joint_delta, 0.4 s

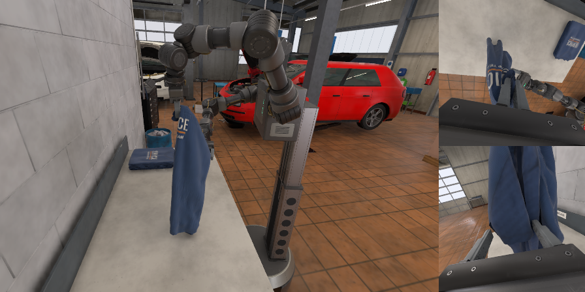R joints 75 -8 -110 80 15 3 -102, 437 322 379, -4 100 -8, 100 4 0, 84. L joints -29 147 25 87 -57 59 -32, 525 382 593, 1 -25 -97, 21 -95 24, 8. Torso joints 932. Base. Camera 368 1154 805, -1 -91 -40, -100 -1 4

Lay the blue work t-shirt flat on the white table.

R494475504469494503503500 L500501499499500501498496
